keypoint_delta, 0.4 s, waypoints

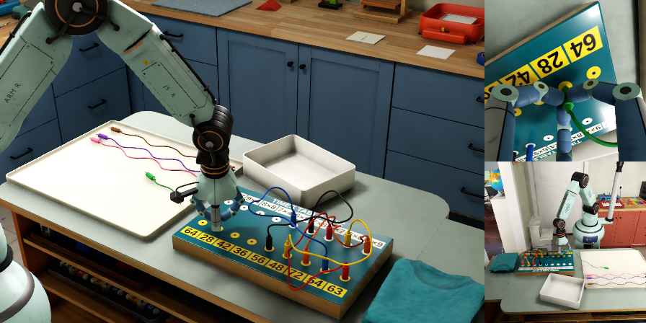R -70 808 1169, -1 98 18, 1 -18 98, 9, tips 0 -10 129, 12 4 130, -13 5 130. Base. Camera 1669, -1 49 87, 100 2 0

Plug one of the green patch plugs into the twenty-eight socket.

R499499517502499474502508457t500500500i494499497m507498496 B500500500
